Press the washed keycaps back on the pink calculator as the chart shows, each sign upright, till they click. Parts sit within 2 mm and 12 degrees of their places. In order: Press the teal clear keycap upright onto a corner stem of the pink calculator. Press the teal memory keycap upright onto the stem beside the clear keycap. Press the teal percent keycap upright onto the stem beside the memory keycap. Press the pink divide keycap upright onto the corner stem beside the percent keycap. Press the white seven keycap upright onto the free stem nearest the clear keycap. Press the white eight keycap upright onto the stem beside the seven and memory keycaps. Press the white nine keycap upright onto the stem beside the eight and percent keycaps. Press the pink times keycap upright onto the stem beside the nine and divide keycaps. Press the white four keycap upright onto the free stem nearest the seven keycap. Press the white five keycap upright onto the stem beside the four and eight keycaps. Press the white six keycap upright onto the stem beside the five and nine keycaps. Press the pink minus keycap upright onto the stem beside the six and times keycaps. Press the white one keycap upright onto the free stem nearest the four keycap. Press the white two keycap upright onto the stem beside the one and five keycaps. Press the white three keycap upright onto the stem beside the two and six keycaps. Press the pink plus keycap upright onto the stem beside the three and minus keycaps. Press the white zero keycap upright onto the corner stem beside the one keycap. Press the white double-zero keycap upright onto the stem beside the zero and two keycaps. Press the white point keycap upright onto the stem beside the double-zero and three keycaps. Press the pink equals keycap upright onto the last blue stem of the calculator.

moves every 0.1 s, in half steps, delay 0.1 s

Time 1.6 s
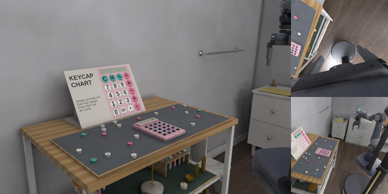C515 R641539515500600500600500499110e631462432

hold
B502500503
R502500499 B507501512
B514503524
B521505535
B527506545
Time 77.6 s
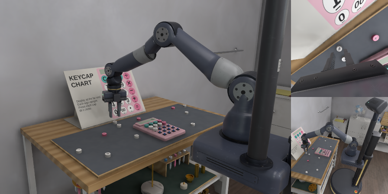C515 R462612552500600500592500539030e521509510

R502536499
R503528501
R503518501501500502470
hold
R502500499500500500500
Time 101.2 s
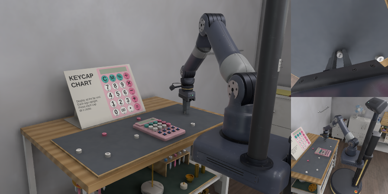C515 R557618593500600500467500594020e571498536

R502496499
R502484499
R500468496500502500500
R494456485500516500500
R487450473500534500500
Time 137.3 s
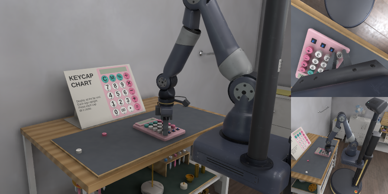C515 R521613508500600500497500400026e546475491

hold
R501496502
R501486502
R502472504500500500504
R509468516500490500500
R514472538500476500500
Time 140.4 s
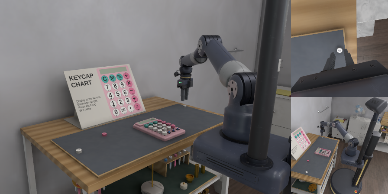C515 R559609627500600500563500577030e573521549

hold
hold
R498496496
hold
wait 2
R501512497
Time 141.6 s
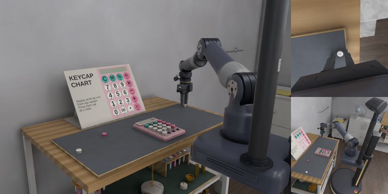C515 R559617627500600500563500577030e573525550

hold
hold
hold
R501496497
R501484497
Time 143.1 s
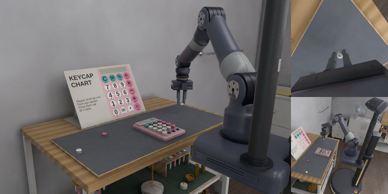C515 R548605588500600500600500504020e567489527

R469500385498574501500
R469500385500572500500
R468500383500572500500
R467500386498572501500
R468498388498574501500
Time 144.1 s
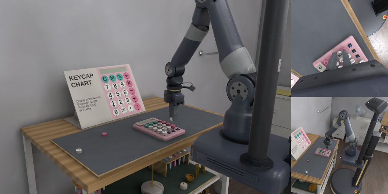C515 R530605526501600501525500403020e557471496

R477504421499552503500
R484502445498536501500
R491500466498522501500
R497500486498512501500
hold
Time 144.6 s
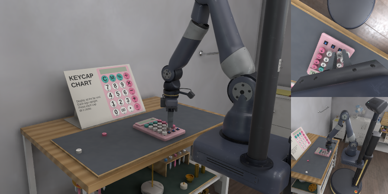C515 R526606513500600500495500400020e555470490

hold
R502500499
R502502499
R503510501500498500500
R501516502500496500500
R501520502
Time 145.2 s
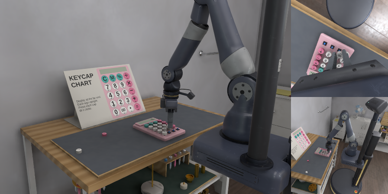C515 R526607513500600500495500400020e554471491

R503520501
R503518501
R500514500
R500516500
R500518500
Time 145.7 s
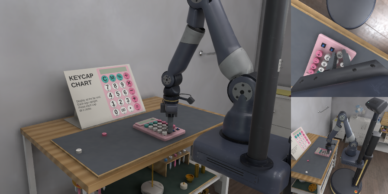C515 R526612513500600500496500400020e550474494

R502514499
hold
hold
R500506500
R500500500499500498510
R500500500500500500506
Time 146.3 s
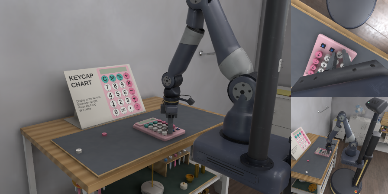C515 R526613513500600500496500400020e550474495

R502500499
hold
R502496499
R500484500
R499472498500498500504
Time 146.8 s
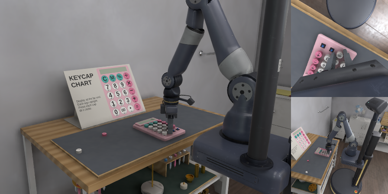C515 R526612513500600500496500400026e551473494

R484470493500496500500
R464474483500494500500
R430480472500488500500
R403486460500484500500
R390492453500482500500
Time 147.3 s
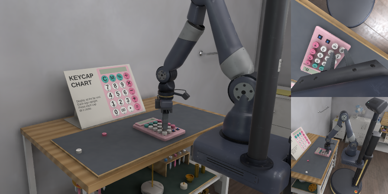C515 R515606508500600500504500400030e548472486

R384494452500480500500
R384498452498480501500
R384498450498480501500
R384498452498480501500
R382500451498480501500
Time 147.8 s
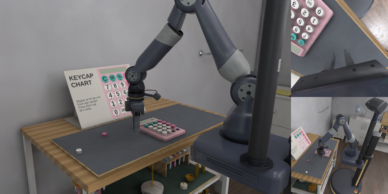C515 R483605495501600500522500402030e532480479

R384502452499480503500
R386504451501480502500
R385506453501480502500
R385508453498480501500
R403510460498484501500
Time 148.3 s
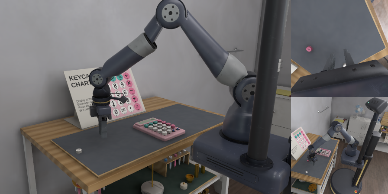C515 R451606481501600501540500408030e515496472

R420510466499486503500
R444506476499490503500
R467504486501494502500
R487502493
hold
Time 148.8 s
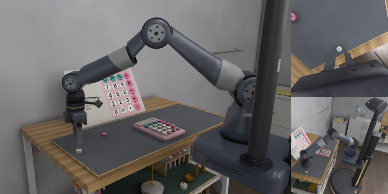C515 R434609474500600501549500413030e508507469

R501498502498500501500
hold
R503498501
hold
hold
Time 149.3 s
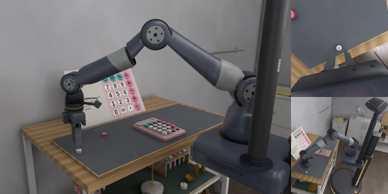C515 R434609474500600500549500413030e508507470

R503498501
R505498502
hold
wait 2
R503510501
R503524501
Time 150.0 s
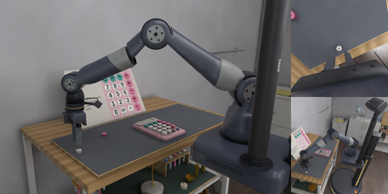C515 R435609474500600500549500413030e508506470

R502534499
R502536499
R502528499
R503518501500500500470
R501506502
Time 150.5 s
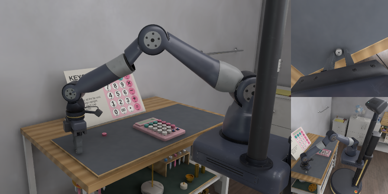C515 R435618474500600500549500413029e505511470

hold
R502498499
R502496499
R502484499
R505468502
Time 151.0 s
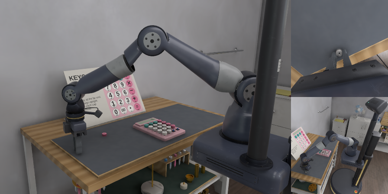C515 R435617474500600500549500413020e506511470

R520454507500488500500
R539448517500472500500
R568454529500450500500
R593466540500432500500
R607480546500422500500
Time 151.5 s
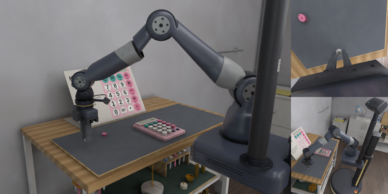C515 R448606480500600500576500435020e516495473

R611490549502418499500
R613496548502416499500
R611498549501416497500
R609500550501416497500
R608500548500416500500
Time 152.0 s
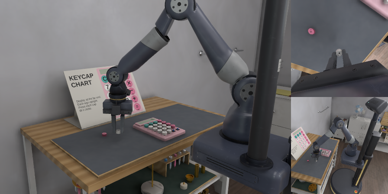C515 R478605494500600500600500508020e531481479

R611498549500416500500
R611498549502416499500
R608500548502418499500
R611502549501416497500
R609502550501416497500
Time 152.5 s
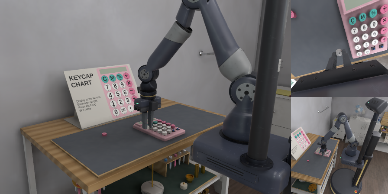C515 R507605507500600500565500576020e546473486

R607502549502418499500
R594504542502428499500
R578504535502440499500
R555502525502458499500
R532502517502474499500
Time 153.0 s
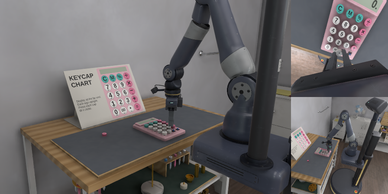C515 R530606517499600500510500599020e557470492

R516502507
R504500503499496498500
hold
R500498500500500500500
R502500499
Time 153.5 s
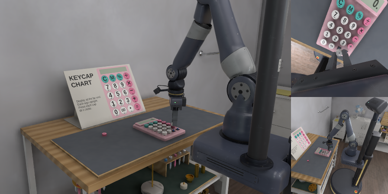C515 R532606518500600500504500600020e558470493

R500508500
R500518500500502500500
R500522500
R502520499
R501516502
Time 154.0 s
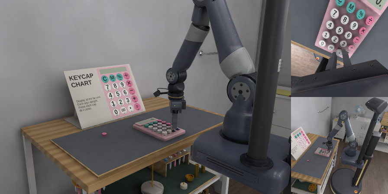C515 R532610518500600500505500600020e555472496

R501514502
R500516500
R500518500
R500516500
hold
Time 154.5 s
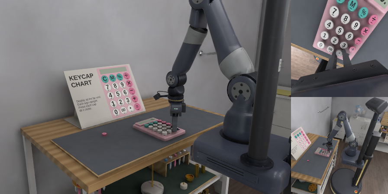C515 R532613518500600500505500600020e553474498

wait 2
R503506501
R503500501500500500510
R503500501500500500506
hold
R500498500
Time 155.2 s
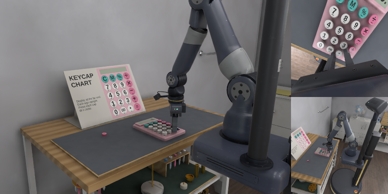C515 R532613518500600500505500600026e553474498

R500496500
R502484499
R499472498500498500504
R484470500500488500500
R463474500500476500500
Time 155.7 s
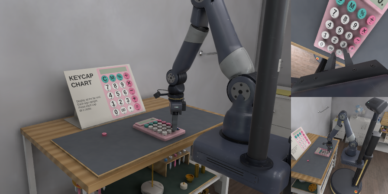C515 R532610518500600500505500600028e555472495

R431480499500454500500
R405486497500436500500
R393492497500426500500
R388494495500422500500
R386496496498422501500
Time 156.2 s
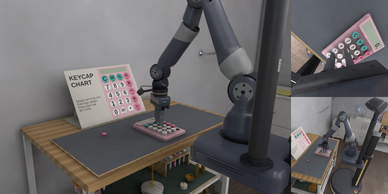C515 R508605517500600500452500588030e545475491

R384498497498424501500
R387502498500424500500
R386504496501422502500
R386506496499422503500
R392508498499426503500
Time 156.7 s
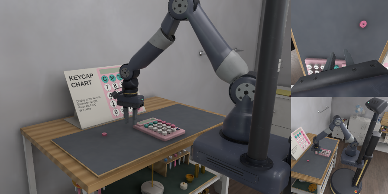C515 R480606516501600500408501540030e532484491

R403510498501434502500
R419510499501444502500
R444508499501462502500
R470504498499478503500
R488500500498490501500
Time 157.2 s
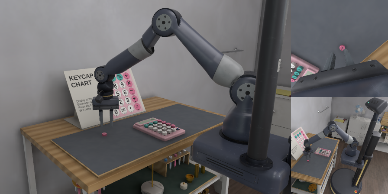C515 R455609515501600500402501483030e518498491

R498498501
R503498501501500502500
hold
hold
R500512500
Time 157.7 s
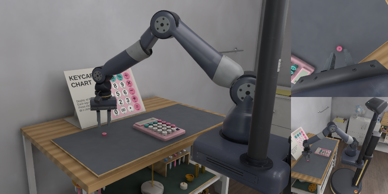C515 R454609516500600500402500480030e518499491

R501524502
R503534501
R503536501
R502528499
R502518499500500500470
